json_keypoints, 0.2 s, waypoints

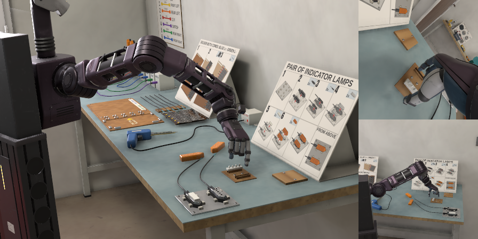R 301 -615 41, -13 3 -99, -24 -97 0, 45, tips 13 0 105, 13 79 106, 6 36 62, -8 34 55, -18 33 50. Base. Camera -879 -1715 615, 63 73 -26, 74 -67 -7
{"arm": {"points": [316.3, -618.6, 159.7, 309.0, -583.6, 40.5, 293.4, -647.1, 40.8], "thumb": [13.0, -0.4, 104.6], "index": [12.6, 79.0, 105.6], "middle": [5.5, 36.4, 62.0], "ring": [-8.5, 34.1, 55.4], "little": [-17.7, 32.9, 49.7]}, "base": [0.0, 0.0, 0.000]}

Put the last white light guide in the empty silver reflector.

{"arm": {"points": [331.6, -614.1, 157.3, 301.0, -581.0, 41.3, 300.2, -646.4, 41.4], "thumb": [13.0, -0.2, 104.6], "index": [12.6, 79.2, 105.5], "middle": [5.5, 36.4, 61.6], "ring": [-8.5, 34.1, 54.8], "little": [-18.2, 32.9, 49.2]}, "base": [0.0, -0.1, 0.000]}
